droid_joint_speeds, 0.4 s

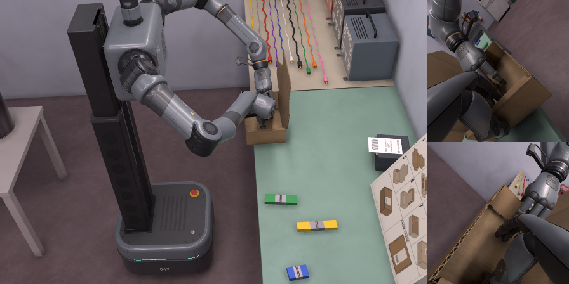R joints 50 51 -74 108 77 -39 -32, 487 -21 819, 11 2 -99, -1 100 2, 74, tips 16 0 123, 27 90 125, 6 92 124, -17 92 121. L joints 46 64 -74 94 -67 33 102, 497 105 841, 21 -5 -98, -4 100 -6, 35, tips 16 -18 123, 25 -68 124, 6 -70 123, -14 -68 121. Torso joints 686. Base. Camera 410 -1507 2181, -6 72 -69, 100 2 -7

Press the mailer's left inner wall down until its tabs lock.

[0.00, 0.00, 0.00, 0.00, 0.00, 0.00, 0.00, 0.24, 0.000, 0.000, 0.000, 0.000, 0.000, 0.000, 0.000, 0.000, 0.000, 0.000, 0.000, 0.000, 0.22, -0.07, -0.16, -0.10, -0.14, 0.16, 0.29, 0.63, -0.003, 0.019, 0.001, 0.000, -0.001, -0.001, 0.000, 0.000, 0.000, 0.000, 0.000, 0.000, 0.000, 0.000, 0.000, 0.000]
